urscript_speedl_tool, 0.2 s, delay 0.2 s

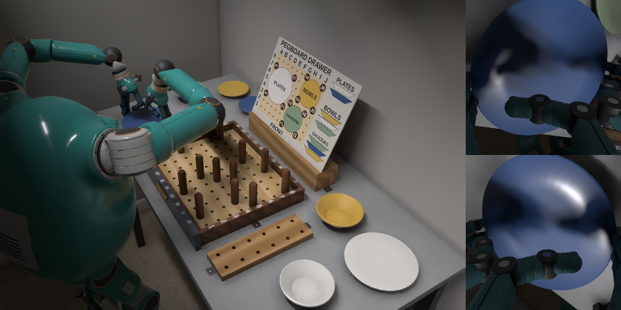R -325 895 1373, -34 92 19, 80 39 -46, 41, tips 0 24 113, 12 82 143, -12 83 142. L -372 898 1397, 34 92 -20, 80 -39 -46, 40, tips 0 -24 114, 12 -83 143, -12 -81 144. Base. Camera 974, -1 62 78, 100 2 0

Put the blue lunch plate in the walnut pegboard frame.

speedl(in_tool([-0.006, 0.020, -0.110, -0.03, -0.09, -0.17]), a=5) # right
rq_move(203) # right
set_thumb([0.000, 0.000, 0.000]) # right
set_index([0.000, 0.000, 0.000]) # right
set_middle([0.000, 0.000, 0.000]) # right
speedl(in_tool([-0.012, 0.096, -0.053, -0.01, 0.07, -0.15]), a=5) # left
rq_move(205) # left
set_thumb([0.000, 0.000, 0.000]) # left
set_index([0.000, 0.000, 0.000]) # left
set_middle([0.000, 0.000, 0.000]) # left
set_base([0.000, 0.000, 0.00])
